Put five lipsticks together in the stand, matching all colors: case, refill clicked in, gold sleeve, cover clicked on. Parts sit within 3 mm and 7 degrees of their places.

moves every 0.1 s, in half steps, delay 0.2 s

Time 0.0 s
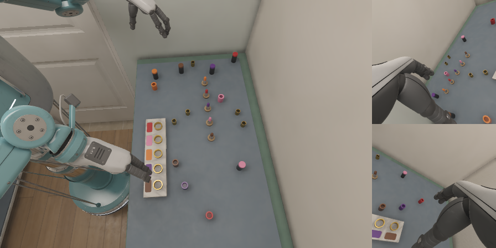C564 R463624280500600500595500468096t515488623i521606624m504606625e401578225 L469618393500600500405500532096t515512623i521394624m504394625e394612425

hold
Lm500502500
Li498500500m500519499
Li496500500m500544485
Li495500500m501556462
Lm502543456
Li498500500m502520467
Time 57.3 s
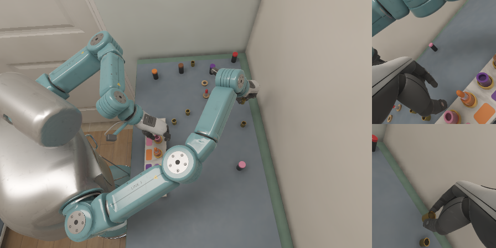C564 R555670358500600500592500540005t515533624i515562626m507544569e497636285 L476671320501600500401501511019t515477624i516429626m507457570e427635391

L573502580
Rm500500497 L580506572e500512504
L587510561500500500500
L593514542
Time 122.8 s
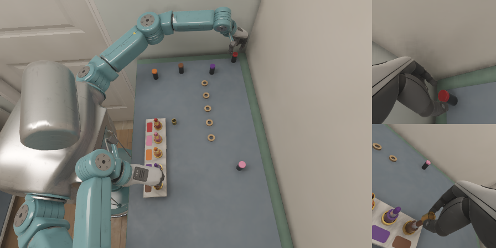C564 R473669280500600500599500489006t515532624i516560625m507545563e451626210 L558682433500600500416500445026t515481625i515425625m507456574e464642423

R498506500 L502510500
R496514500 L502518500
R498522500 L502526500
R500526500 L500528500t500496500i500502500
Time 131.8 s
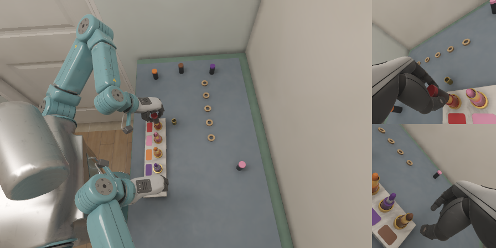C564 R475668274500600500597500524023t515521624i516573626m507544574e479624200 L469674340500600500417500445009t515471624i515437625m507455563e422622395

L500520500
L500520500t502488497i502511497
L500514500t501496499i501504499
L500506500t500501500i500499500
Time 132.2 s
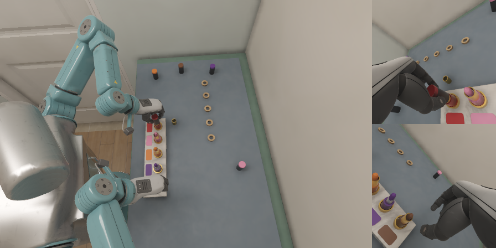C564 R475668274500600500597500524023t515521624i516573626m507544574e479624200 L469677340500600500417500445009t515471624i515437625m507455563e423623395

L500502500t500501500i500499500
L500500500502500498500t500502500i500499500
L501500494507500491500t500502500i500498500
L501500488510500483500t500506500i500494500m500501502e512480481
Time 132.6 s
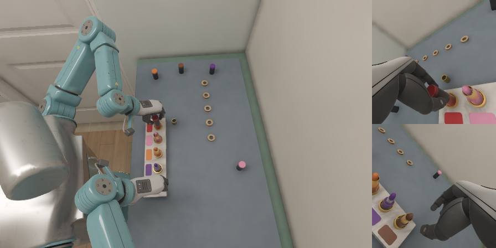C564 R475668274500600500597500524023t515521624i516573626m507544574e479624200 L469678340500600500417500445012t515473624i515435626m507455563e424624395

L501504488512502481500t500509500i500490500m500501506e515482476
L501506492510500483500t500507500m500502507
L501514494507500489500m499501507
L500520498m499500506
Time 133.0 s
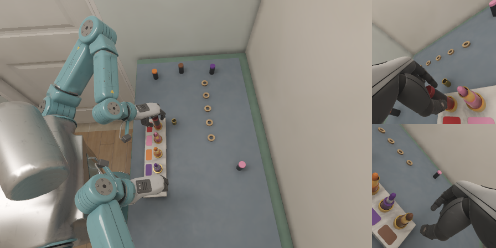C564 R475668274500600500597500524023t515521624i516573626m507544574e479624200 L470679338512599508417514446022t515479624i515428626m507456566e426622392

L500522500
L498528500m500498504
L498530502m500499504
L498532502
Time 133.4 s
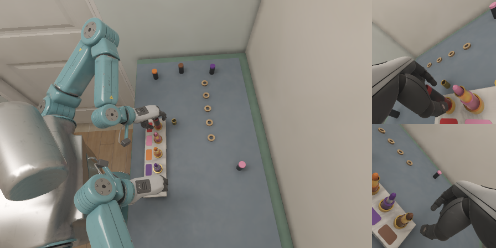C564 R475668274500600500597500524023t515521624i516573626m507544574e479624200 L470680338516598510418519446025t515481624i515425626m506457569e429622390

Lm500500506
Lm500500507
Lm500500508
Lm500500509
L498528502m500500510
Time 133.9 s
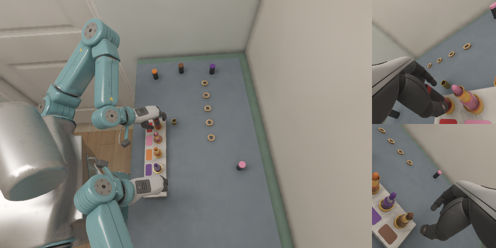C564 R475668274500600500597500524023t515521624i516573626m507544574e479624200 L470681338517598511418520446026t515482624i515425626m506455568e429622389

L498516502
L498502504m499500511
L500488504m499500511
L500480502m499500511
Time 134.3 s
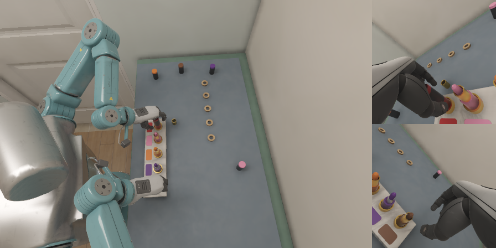C564 R475668274500600500597500524023t515521624i516573626m507544574e479624200 L470680338516598510418519446026t515482624i515425626m507456571e429622389

L500474502
L500466500m500499500
L500458500m500499495e480478500
R500500504 L500456504m500499494
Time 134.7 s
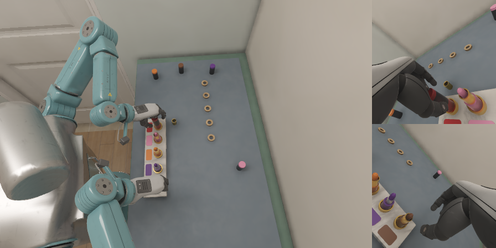C564 R475668274500600500597500524023t515521624i516573626m507544574e479624200 L470676338515598510418518446026t515482624i515424626m506456582e427620390

R502492518500496500500 L499464524498504502500
R506484540500492500500 L493478549498510504500m500501498
R510488571500486500500 L490490576499516506500m500501498
R513500597500480500500 L488496594499520506500
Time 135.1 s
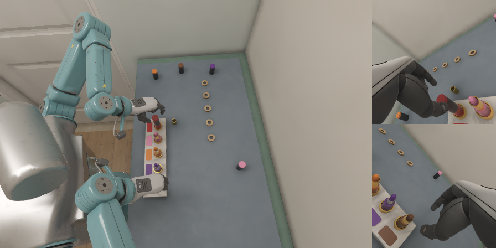C564 R475667275500600500597500525023t515521624i516573626m507544574e479624201 L470668340514599509417517447026t515482624i515424626m506455577e421618392

R514510609500478500500 L487502604499522506500
R514516611500478500500 L488506606499522506500
R516520609502478500500 L487510604499522506500
R516524609502476500500 L487512602499522506500
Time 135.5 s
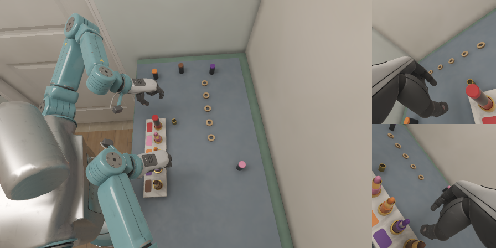C564 R478666294500600500593500537023t515521624i516573626m507544574e482624216 L468666358511599506410512458026t515482624i515424626m506456575e402631408

R516526609502476498500 L487514602499522508500
R514530609502478498500 L487518602499522508500
R516536607502478500500 L487522602499522506500
R515540603502478500500 L489526600499522506500
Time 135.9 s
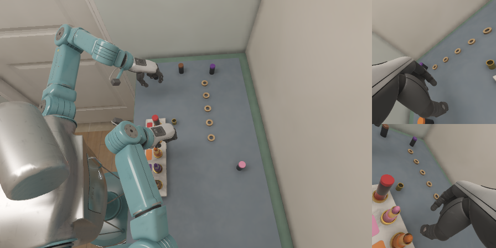C564 R482672320500600500584500554023t515521624i516573626m507544574e482630239 L464669383506600502403506475026t515482624i515424626m506456575e379649414

R515548595502480500500 L490534592499520506500
R511554583502482500500 L491538580499518506500
R508554555 L494540553500512504500
R503548526502494500500 L497538527
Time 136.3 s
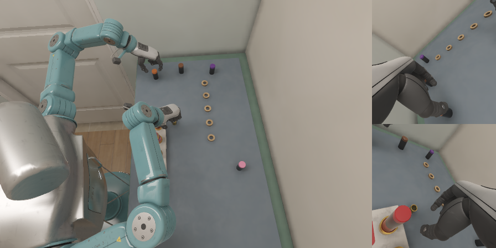C564 R484679339500600500576501565023t515521624i516573626m507544574e480635251 L462674401502600500401502488026t515482624i515424626m506456575e372654413

R503530508 L499524508502502500500
hold
hold
hold
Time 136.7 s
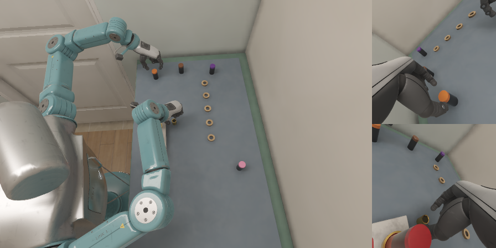C564 R485688347499600500572500569023t515521624i516573626m507544574e479641257 L461681409500600500400500494026t515482624i515424626m506456575e369656412

R500508500 L500508498
R500516500t500503500i499496500 L498518498
R500520500i500496499 L498528500
R500520500t501509498i501491498m500500498 L500530502t500498501i500503500
R500518500t500501500i500498500m499500500 L500528500t500498500m500500499
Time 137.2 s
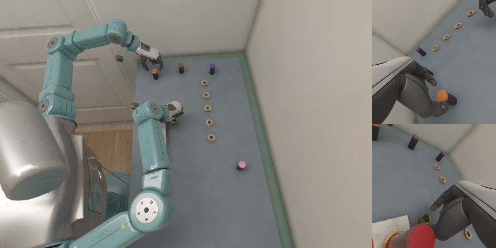C564 R485690347500600500572500569022t515521624i515572626m507544574e479642257 L461683408500600500400500494026t515482624i515424626m506456575e368657412

R500512500t500505499i500494499m500500499 L500524500t500492499i500508499m500500498
R500506500t499498501i499503501m500500501 L500518500t500498500i500502500m501500500
L500512500t500493499i500507499m500500499
Lt500502500i499499500m500500501
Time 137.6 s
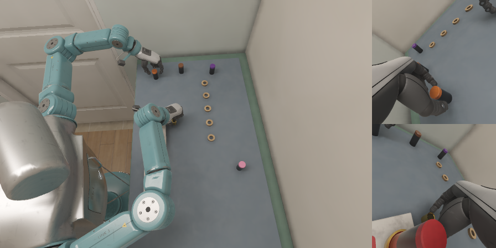C564 R485694347500600500572500569013t515527624i516565625m506544573e479644257 L461690409500600500400500494019t515477624i516429625m506456573e367658412

Rt500499500
hold
Li500498500
Rt500503500i500497500 Lt500498500i500502500
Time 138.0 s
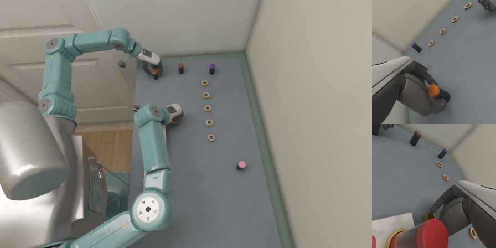C564 R485694347500600500572500569017t515525624i515569625m506544574e479644257 L461691409500600500400500494018t515477624i515430625m506456574e366658412

R500502500t500505500i500495500 L500502500t500496500i500504500
Ri500495500
R500502500t500504500i500495500 L500502500t500497500i500505500
Rt500504500i500495500 Lt500497500i500505500
Ri500494500 Li500505500
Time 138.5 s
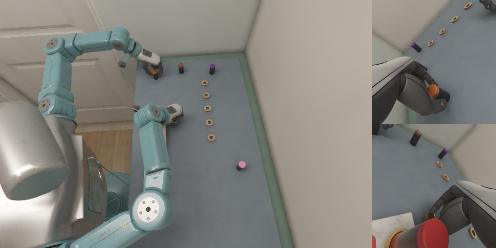C564 R485694347500600500573500569011t515529624i515565626m506544574e479644257 L461691409500600500400500494016t515475624i515432625m506456574e366658412

R500498498t500501500i500497499 L500496498t500497500i500505500
R504478496t500507498i501492497m500500498 L501476492t500499500i500502499
R511456493t501513496i502487495m500500497 L502454482500498500500t500493499i501507498m500500498
R528438481t501516495i502486495 L505440457500496500500t501487497i502512496m500500497
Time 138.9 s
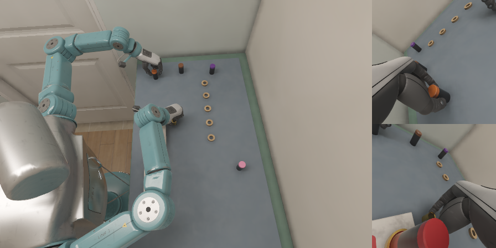C564 R485694347500600500572500569008t515530625i515561626m506544574e480644257 L461691409500600500400500494012t515473624i515436626m506456574e366658412

R543432467t501516495i502485495m500500497 L509436433500492500500t501485496i502514496
R553434456m500500497 L511442414500492500500t501484496i502515496m500500497
R561440451m500500497 L510450408500490500500m500500497
R567446450m500500497 L510458404498490502500t502485496m500500497
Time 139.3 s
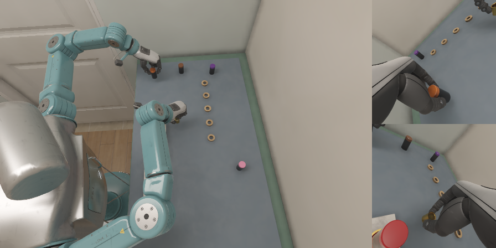C564 R491683343500600500573500569006t515532624i516560625m507544571e480639252 L462679400500600500400500491010t515472624i515438625m506456572e371655413

R571452448 L511464400498490502500i503515495m500500497
R570458446m500500497 L511468400500490500500e568450494
R572462444500500498500 L511470398500490500500m500500497e573440488
R572464444 L511474398498490500500e580438479
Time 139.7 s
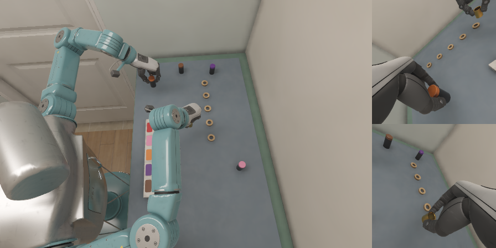C564 R504671332500600500572500569006t515532624i516560625m507544567e483635242 L464670380500600500401500484010t515472624i515438626m506456568e383648414

R574470443t502515495m500500497 L511478396498490500500m500500497e585438470
R569478448 L513478398498490500500e588434458
R557488453 L511482396500488500500m500499497
R541504467 L511486396500488500500
